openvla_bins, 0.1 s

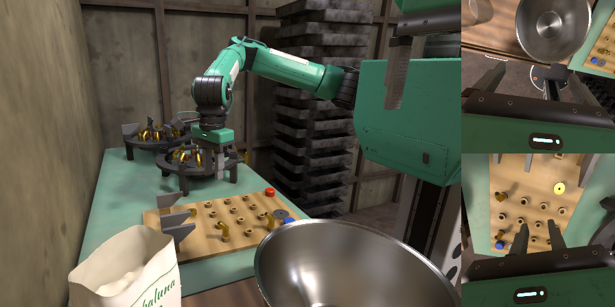R -45 50 691, 1 95 33, -69 -23 69, 34. L 228 -50 280, 1 95 32, -40 -29 87, 110. Base. Camera 420, 0 -95 -32

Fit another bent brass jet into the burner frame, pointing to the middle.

132 137 117 129 142 132 78 128 128 128 128 128 128 255 128 128 128
